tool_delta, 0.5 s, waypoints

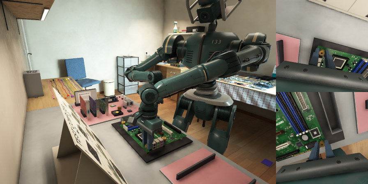R 92 386 816, 1 100 0, -39 0 92, 19. L 40 387 534, 1 100 0, -56 0 83, 19. Base. Camera 443, 0 31 95, 100 -1 0

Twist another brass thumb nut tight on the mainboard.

R499499500501500499492 L500501500500500534504 B500500500
